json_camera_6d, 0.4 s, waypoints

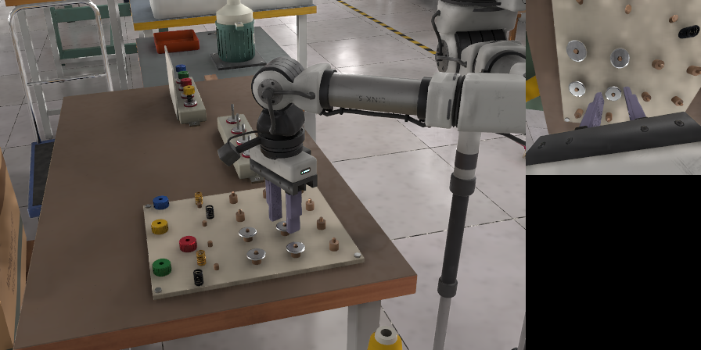R 34 69 949, 5 89 46, -58 -35 74, 36. Base. Camera 527, -4 -89 -46
{"arm": {"position": [0.034, 0.069, 0.949], "rotation": [-0.816, 0.300, -0.495, -0.577, -0.354, 0.736], "gripper": 0.036}, "base": [0.000, 0.000, 0.000]}

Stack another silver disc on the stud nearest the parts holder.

{"arm": {"position": [0.034, 0.074, 0.952], "rotation": [-0.813, 0.301, -0.498, -0.580, -0.353, 0.734], "gripper": 0.036}, "base": [0.000, 0.000, 0.000]}
